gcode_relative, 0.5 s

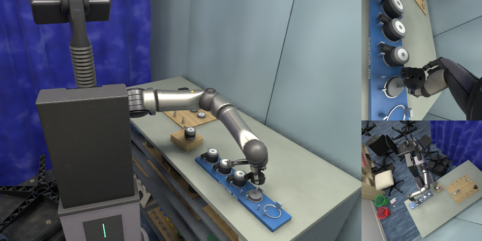R -196 -562 103, -13 -20 -97, 81 -58 1, 32, tips 12 8 105, 13 68 105, 5 37 53, -8 36 47. Base. Camera -817 -55 763, 82 -26 -51, -28 -96 4

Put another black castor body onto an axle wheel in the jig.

G91 G1 X-7.3 Y2.4 Z-11.6 A0.0 B0.0 C0.3 S16.9
